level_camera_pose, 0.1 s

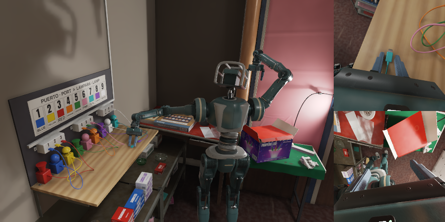R 732 413 1864, 0 100 0, 100 0 3, 110. L -250 810 1454, -11 80 -58, -98 1 20, 30. Base. Camera 827, 0 35 94, 100 0 0
R683603716500600500600500503110 L438703614489580442402501520030 B500500500

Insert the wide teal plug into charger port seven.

L438703614489580442402501520000
